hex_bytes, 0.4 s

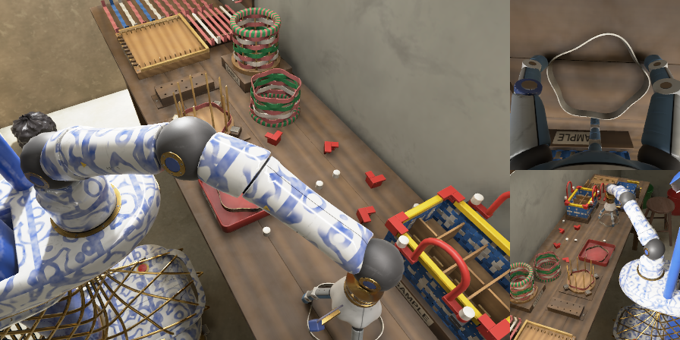R 170 740 218, -1 100 -1, -1 1 100, 142, tips 0 -81 147, 72 42 146, -71 41 146. Base. Camera 757, -1 77 63, 100 1 0

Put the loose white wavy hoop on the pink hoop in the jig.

8008008008008008001C680080780576A7A58378887B6838800800800
